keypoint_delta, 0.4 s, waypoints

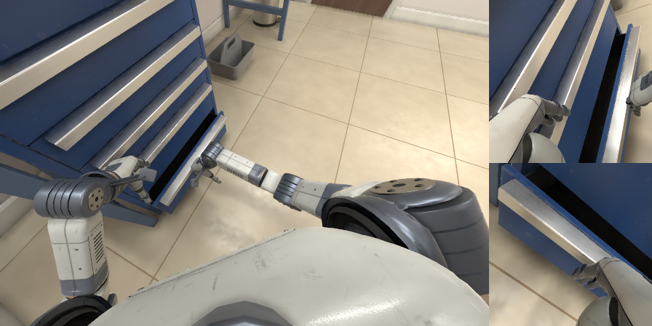R -161 653 272, 18 98 -10, -89 21 41, 96, tips 15 -12 123, 21 106 124, 3 107 125, -13 107 122, -28 104 102. L -287 445 172, 0 100 0, 34 0 -94, 96, tips 15 12 123, 21 -106 124, 4 -106 125, -13 -107 122, -28 -104 102. Camera 824, 0 89 46, 100 0 0

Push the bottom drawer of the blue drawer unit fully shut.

R452500520498501503498499503t500500500m501504499 L500500500500500500500500500
